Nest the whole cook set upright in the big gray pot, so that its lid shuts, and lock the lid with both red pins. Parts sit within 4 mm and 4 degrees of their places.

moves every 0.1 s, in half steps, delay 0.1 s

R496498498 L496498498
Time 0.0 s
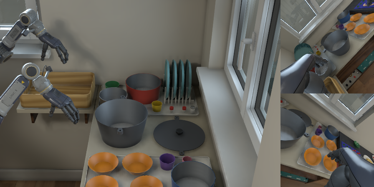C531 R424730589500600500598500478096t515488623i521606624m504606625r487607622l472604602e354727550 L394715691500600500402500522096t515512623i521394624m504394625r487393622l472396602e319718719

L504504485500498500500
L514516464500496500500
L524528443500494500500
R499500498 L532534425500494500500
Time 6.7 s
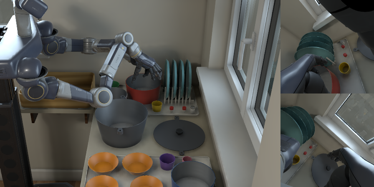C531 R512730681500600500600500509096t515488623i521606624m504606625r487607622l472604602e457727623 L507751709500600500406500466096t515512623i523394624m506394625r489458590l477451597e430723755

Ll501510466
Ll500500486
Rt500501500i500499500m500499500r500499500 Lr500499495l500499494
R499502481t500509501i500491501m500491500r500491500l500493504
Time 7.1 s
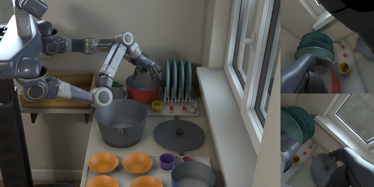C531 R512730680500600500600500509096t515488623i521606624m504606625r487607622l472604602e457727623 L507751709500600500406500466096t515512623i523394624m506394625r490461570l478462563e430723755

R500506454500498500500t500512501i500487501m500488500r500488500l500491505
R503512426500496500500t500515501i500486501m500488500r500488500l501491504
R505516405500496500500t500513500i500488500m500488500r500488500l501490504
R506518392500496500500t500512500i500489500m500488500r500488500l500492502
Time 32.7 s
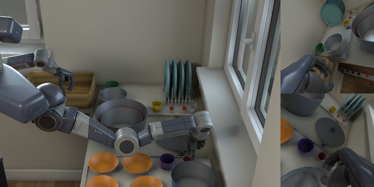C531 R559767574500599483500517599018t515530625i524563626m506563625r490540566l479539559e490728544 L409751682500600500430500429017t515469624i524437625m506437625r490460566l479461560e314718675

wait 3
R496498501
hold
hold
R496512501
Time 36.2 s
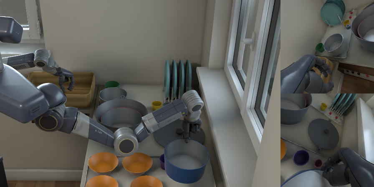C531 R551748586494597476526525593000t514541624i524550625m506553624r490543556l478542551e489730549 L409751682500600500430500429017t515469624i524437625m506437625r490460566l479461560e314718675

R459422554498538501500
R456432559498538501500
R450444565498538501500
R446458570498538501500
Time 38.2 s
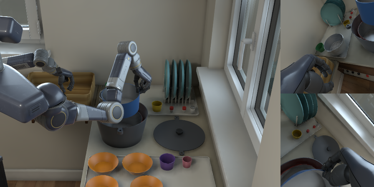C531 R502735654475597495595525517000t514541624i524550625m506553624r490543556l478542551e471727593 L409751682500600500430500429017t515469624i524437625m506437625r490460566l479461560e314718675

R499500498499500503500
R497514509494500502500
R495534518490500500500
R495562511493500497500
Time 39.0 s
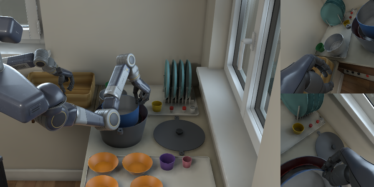C531 R501755657478597491596523516000t514541624i524550625m506553624r490543556l478542551e467735592 L409751683500600500430500429017t515469624i524437625m506437625r490460566l479461560e314718675

R495540496503500491500
R496536498501498487500
R496536498503498486500t511546466
R494526499504500485500
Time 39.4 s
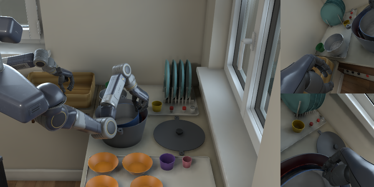C531 R501766657488599493598513517000t514541624i524550625m506553624r490543556l478542551e463745586 L409751683500600500430500429017t515469624i524437625m506437625r490460566l479461560e314718675

R496512498503500483500
R497504499500498483500
R497504499502498482500e498510487
R496504498503500483500
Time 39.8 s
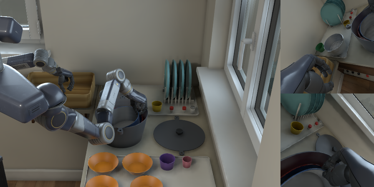C531 R501768657500600494598501518000t515542623i524551626m506553624r490543556l478542551e462748584 L409751682500600500430500429017t515469624i524437625m506437625r490460566l479461560e314718675

R498504497503500483500
R498504497502498482500t511545467i491473484
R496504498502498482500
R497504499503500483500
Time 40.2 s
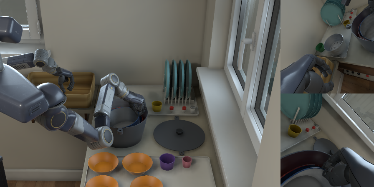C531 R501770657516599497597485518000t515543623i524551626m506553625r490543556l478542551e460752580 L409751682500600500430500429017t515469624i524437625m506437625r490460566l479461560e314718675

R499504498503500486500
R499502498502500492500
R498500497
hold
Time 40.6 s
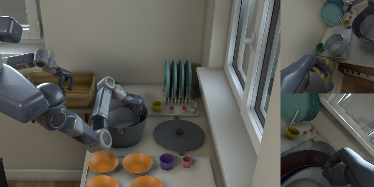C531 R501771657522597498596478518000t515543623i524551626m506553625r490543556l478542551e459754579 L409751683500600500430500429017t515469624i524437625m506437625r490460566l479461560e314718675

hold
hold
R499498498499500498500
R501498497
R500498493
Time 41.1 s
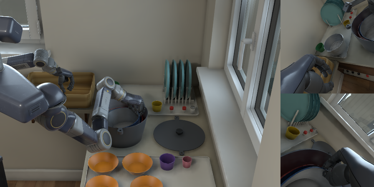C531 R501771657523597498596478518000t515543623i524551626m506553625r490543556l478542551e459754579 L409751683500600500430500429017t515469624i524437625m506437625r490460566l479461560e314718675

hold
hold
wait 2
Rt512544468i491472483m498477485
R501498497
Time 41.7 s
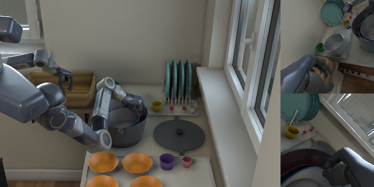C531 R501771656523597498596478518000t515543623i524551626m506553625r490543556l478542551e459754578 L409751683500600500430500429017t515469624i524437625m506437625r490460566l479461560e314718675

R502500496
hold
hold
hold
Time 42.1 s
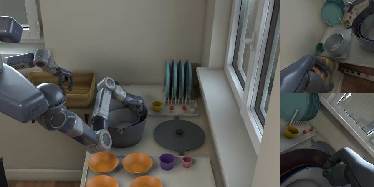C531 R501771656523597498596478518000t515543623i524551626m506553625r490543556l478542551e459754578 L409751682500600500430500429017t515469624i524437625m506437625r490460566l479461560e314718675

Rt506525488i495485493m499488494
Rt500499500i500499500m500499500
Rt501498500i502501500m501501500
Rt501498500i504502500m501503500
Rt501498499i501503499m500504499
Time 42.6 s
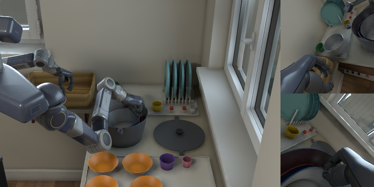C531 R501771656523597498596478518000t514540624i523553626m506555626r490543556l478542551e459754578 L409751682500600500430500429017t515469624i524437625m506437625r490460566l479461560e314718675

Ri500503499
Rt500498500i500504500m500501500r500499501l500499501
Rt500498501i500502500m500499500r500499502
Rr500498506l501498505
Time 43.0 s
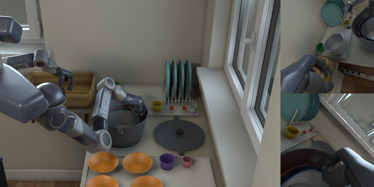C531 R501771656523597498596478518004t515538623i523556625m506558625r490543556l478541551e459754578 L409751682500600500430500429017t515469624i524437625m506437625r490460566l479461560e314718675

hold
Rr500499504
Ri501502500
R498490497i501502501l500500501
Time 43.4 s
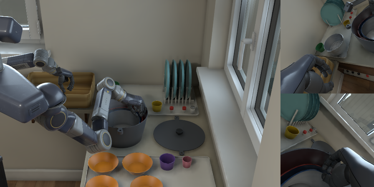C531 R501771656523597498596478518005t515537624i523556625m506557625r490541562l479539556e459754578 L409751683500600500430500429017t515469624i524437625m506437625r490460566l479461560e314718675

R498476497
R496464498501500502500m501500500r500500501l500500501
R492462496i499499500r500500502l500500502
R482460491502500506500
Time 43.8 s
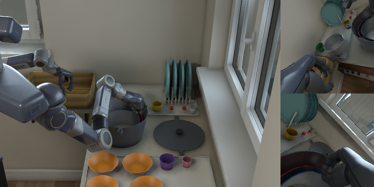C531 R501765656522598498596479518006t515537624i524558626m506557625r490541563l478539557e460752580 L409751683500600500430500429017t515469624i524437625m506437625r490460566l479461560e314718675

R470456484502500511500r500500502
R459454479503500515500l501500501
R455454477502500518500r500500502
R459458479501500516500t500494501i500506500m500506501
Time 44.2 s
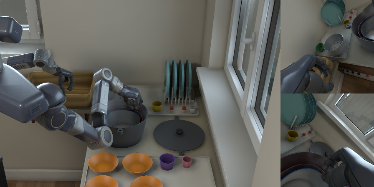C531 R493756653514599500597487518006t515537624i523557626m507557625r490541565l479539559e460751582 L409751682500600500430500429017t515469624i524437625m506437625r490460566l479461560e314718675

R467466484502500513500l500500501e507486514
R478478489501500509500
Rt500498500
hold
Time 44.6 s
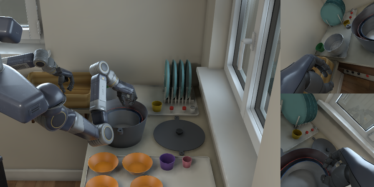C531 R487750650506600501598494518016t515531625i523563626m507563626r490541566l479539560e461749583 L409751682500600499430500429017t515469624i524437625m506437625r490460566l479461560e314718675

hold
hold
B500501498
B500503490
B499506479
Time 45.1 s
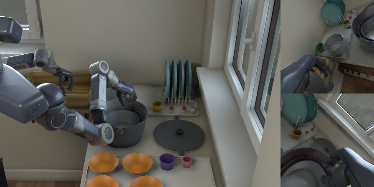C531 R487750650505600501598495517017t515531625i524563626m507563626r490541566l479539560e461749583 L409751682500600500429500429017t515469624i524437625m506437625r490460566l479461560e315718676

B499509469
B499511459
B498514450
B498516442
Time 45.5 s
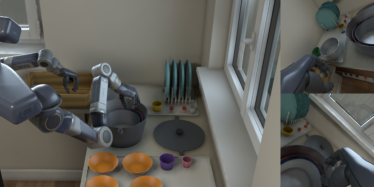C531 R492750638505600500600495507017t515531625i524563626m507563626r490541566l479539560e459749574 L419751679500600500422500437017t515469624i524437625m506437625r490460566l479461560e325718683

B498518435
B498520430
B498521426
B499522423
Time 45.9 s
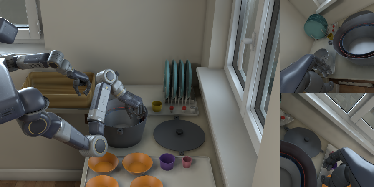C531 R499750616505600499599495487017t515531625i524563626m507563626r490541566l479539560e452749558 L435751670500600500411500454017t515469624i524437625m506437625r490460566l479461560e345718694

B499522421
B498522421
B498521423
B498520427
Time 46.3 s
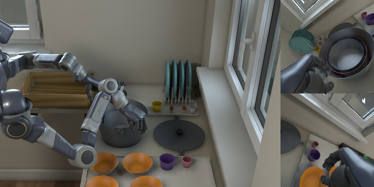C531 R500750588505600498593495463017t515531625i524563626m507563626r490541566l479539560e442749543 L451751656500600499403500477017t515469624i524437625m506437625r490460566l479461560e369718700

B498519432
B498518437
B499516444
B499513453
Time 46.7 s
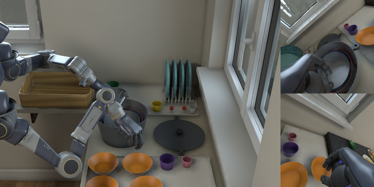C531 R497750567505600497585495447017t515531625i524563626m507563626r490541566l479539560e433749535 L461751643500600500400500495017t515469624i524437625m506437625r490460566l479461560e385718701

B499510463
B499507472
B499505482
hold
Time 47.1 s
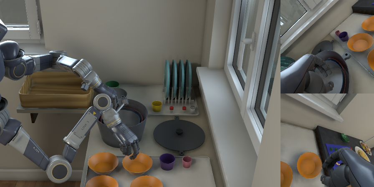C531 R493750553504600497578495437017t515531625i524563626m507563626r490541566l479539560e426749529 L466751634500600500400500507017t515469624i524437625m506437625r490460566l479461560e398718700

hold
hold
hold
R498500497500490500500 L504498524
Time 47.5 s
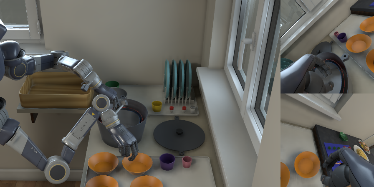C531 R492750552504600497577495436017t515531625i524563626m507563626r490541566l479539560e425749529 L467751632500600500400500508017t515469624i524437625m506437625r490460566l479461560e399718700

R498500497500480500500 L510498554499498503500
R498498497501472502500 L515498579501498504500
R498498497501468502500 L518500594501498504500e458494524
R499500496501464502500 L521500602502498506500e460490523
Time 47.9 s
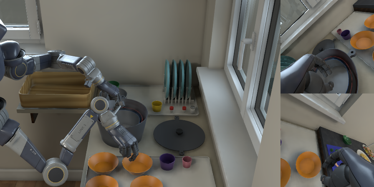C531 R492750552504600498586495450017t515531625i524563626m507563626r490541566l479539560e422751526 L470751645497600500400497507017t515469624i524437625m506437625r490460566l479461560e391718705

R498502494501462502500 L522498604502498506500e468492517
R498502494501464502500 L521498602501496504500e475494512
R498500494499464503500 L521498602499496506500e484492508
R499500496499464503500 L521500602501498504500e489494505
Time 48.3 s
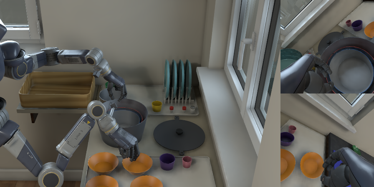C531 R492751551503600499597497475017t515531625i523563626m507563626r490541566l479539560e420753521 L475751668493600500400493505017t515469624i524437625m506437625r490460566l479461560e385716708

R499500496501464502500 L522506601502498506500e497494502
R498500494501462502500 L521516599502496506500e504496499
R498500494501462502500 L522526596501496504500e508500497
R498502494501466502500 L520538593501498504500e513506494
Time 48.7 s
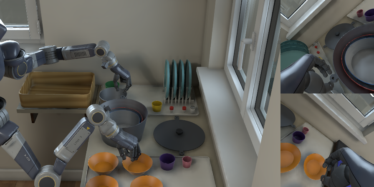C531 R492751550501600499600499500017t515531625i524563626m507563626r490541566l479539560e418753518 L479753688489599500401489503017t515469624i524437625m506437625r490460566l479461560e385716708

R499500496501470502500 L518548587502498506500e519508489
R498500497501476502500 L517552578e525508488
R498500497501484502500 L513548569502498503500
R498500497501492502500 L510538554502498503500
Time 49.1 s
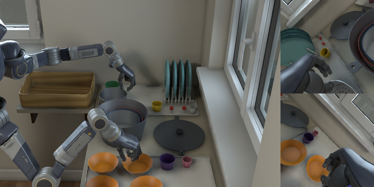C531 R492751550500600500597500523017t515531625i523563626m507563626r490541566l479539560e418753516 L483763708485599499401485501017t515469624i524437625m506437625r490460566l479461560e388717706

L506528537501498502500
L502514518
hold
hold
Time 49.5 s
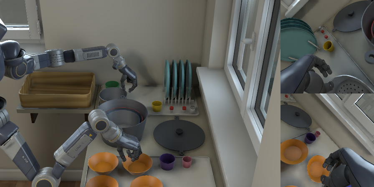C531 R492751550499600500596501527017t515531625i523563626m507563626r490541566l479539560e418752515 L485770717483599500401483500017t515469624i524437625m506437625r490460566l479461560e392718704

hold
hold
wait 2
R498500497 L499496496
hold
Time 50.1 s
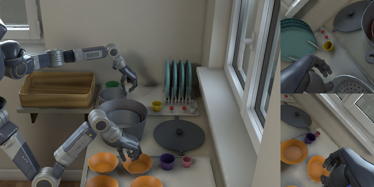C531 R492751550499600500596501526017t515531625i524563626m507563626r490541566l479539560e418752515 L485770717483599500401483500017t515469624i524437625m506437625r490460566l479461560e392718704

hold
hold
L499512498
L497528499501500502500
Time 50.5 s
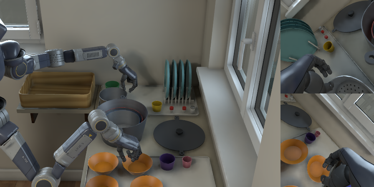C531 R492751549499600500596501526017t515531625i524563626m507563626r490541566l479539560e418752515 L486771716483599500401483500017t515469624i524437625m506437625r490460566l479461560e392719704

L496532498
L499526498t500496500i500504500m500504500
L499524498t500495500i500505500
L496522498t500495500i500505500m500505500
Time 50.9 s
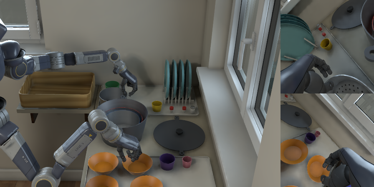C531 R492751549499600500596501526017t515531625i523563626m507563626r490541566l479539560e418752515 L485778717482598500402482500011t515466624i524440626m506440625r490460566l479461560e393722703

L496514498t500496500i500506500m500505500
Lt500496500i500505500m500505500
Lt500496500i500506500m500505500
Lt500496500i500505500m500505500
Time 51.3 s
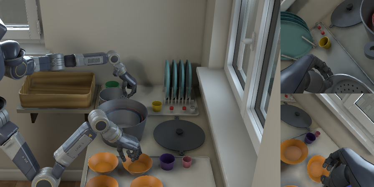C531 R492751549499600500596501526017t515531625i524563626m507563626r490541566l479539560e418752515 L485780717482598500402482500002t515462624i524446626m506445625r490460566l479461560e393723702

Lt501495498i499503499m500502499
Lt503476489i497511494m499509494r500500498l500500498
Lt506460476i494520489m498517488r500500497l501500497
Lt508454468i493524485m498521486r500500497
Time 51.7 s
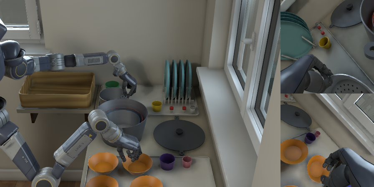C531 R492751549499600500596501526017t515531625i523563626m507563626r490541566l479539560e418752515 L485780717482598500402482500000t515459624i524448626m506448624r490460565l479461559e393723702

L499492498t508456469r500500497l501499497
L499472498t508455469i493525486m498521486r500500497
L499446498r500500497l500500498
L498422497m498522486r500500497l500500498e503460512
